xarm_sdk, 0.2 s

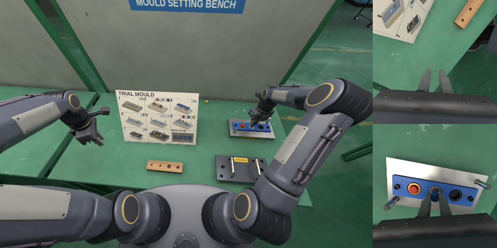R 515 -395 78, 0 0 -100, 19 -98 0, 17. L 324 359 221, 0 0 -100, -92 -38 0, 18. Base. Head 0 54. Camera 45 0 731, 58 0 -81, 0 -100 0
right.set_servo_cartesian([515.2, -394.9, 78.2, 179.9, -0.2, 10.9])
right.set_gripper_position(129)
left.set_servo_cartesian([323.6, 359.1, 221.1, 179.9, 0.1, -67.5])
left.set_gripper_position(143)
base.move(0.0, 0.0, 0.0)
head.move(-0.1, 54.4)

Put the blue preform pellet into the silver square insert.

right.set_servo_cartesian([516.2, -395.0, 76.5, 179.9, -0.2, 10.9])
right.set_gripper_position(0)
left.set_servo_cartesian([323.9, 358.8, 221.1, 179.9, 0.1, -67.5])
base.move(0.0, -0.1, 0.0)
head.move(-0.2, 54.3)
